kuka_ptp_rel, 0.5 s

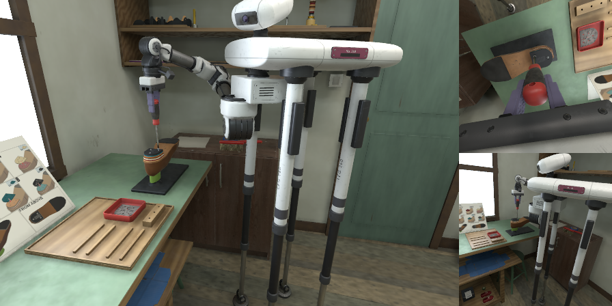R joints 97 112 -56 119 -55 105 -115, 530 -168 333, 3 -3 -100, 52 85 -1, 31. Torso joints 656. Base. Camera 567 874 521, -30 -89 -35, -95 31 2

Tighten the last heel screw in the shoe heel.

PTP_REL {A1 -1.32, A2 -0.25, A3 -0.54, A4 -0.98, A5 0.24, A6 2.21, A7 64.62}
GRIP(22.3)
